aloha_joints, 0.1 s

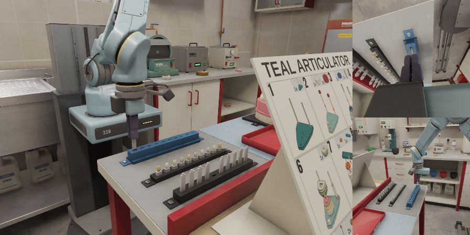R joints -13 36 -37 109 17 52 36, 529 -112 72, 1 0 -100, -100 1 -1, 2. Torso joints 531. Base. Camera 997 -347 283, -75 58 -32, 61 79 1
[-0.224, 0.635, -0.639, 1.897, 0.294, 0.908, 0.627, 0.03, 0.531, 0.000, 0.000, 0.000]

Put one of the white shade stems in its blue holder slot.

[-0.220, 0.642, -0.634, 1.898, 0.302, 0.900, 0.625, 0.00, 0.531, 0.000, 0.000, 0.000]
